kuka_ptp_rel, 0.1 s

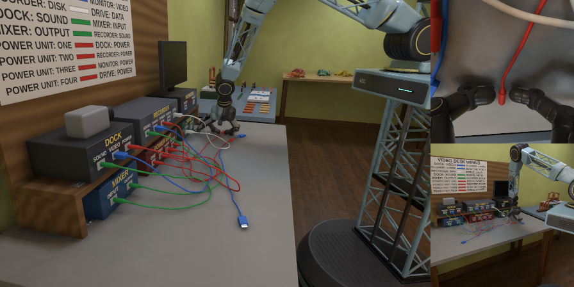R joints 3 61 -24 101 -9 17 14, 652 -344 5, -5 -39 -92, 94 -33 9, 18, tips 0 -21 156, 30 124 157, 0 20 160, -30 124 157. Torso joints 584. Camera 847 884 421, -12 -93 -35, -99 12 2

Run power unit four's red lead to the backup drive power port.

PTP_REL {A1 0.08, A2 0.00, A3 0.03, A4 -0.01, A5 -0.02, A6 -0.02, A7 -0.04}
GRIP(10.2)
SET_middle({middle_x 0.0, middle_y -0.9, middle_z 0.0})
